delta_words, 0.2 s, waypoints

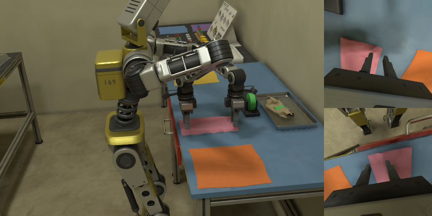R 61 787 1433, 1 100 0, -7 0 100, 43. L 270 788 1431, -2 100 0, 6 0 -100, 29. Base. Camera 1713, -3 44 90, 100 6 0

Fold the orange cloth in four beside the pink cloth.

R right 7 up 19 near 17 ccw 6 tipleft 1 L left 4 up 19 near 11 ccw 6 tipleft 1 open 4
